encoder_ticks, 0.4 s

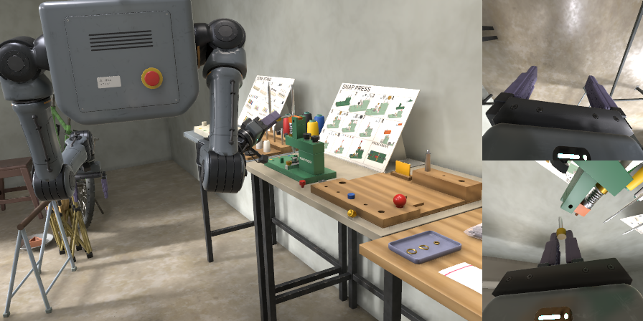R joints -36 -8 -5 127 59 28 -51, 284 -432 1011, 43 -83 35, 76 12 -64, 16. L joints 7 0 -4 95 3 -102 2, 469 221 759, 0 0 -100, 0 100 0, 94. Torso joints 417. Base. Camera -1126 -71 1268, 95 -16 -26, -19 -98 -7
1644,1952,1986,3497,2720,2368,1472,16,2122,2048,1999,3129,2077,893,2068,94,417,0,0,2048

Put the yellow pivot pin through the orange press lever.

1648,1956,1990,3495,2707,2289,1430,0,2122,2048,1999,3129,2077,893,2068,94,417,0,0,2048
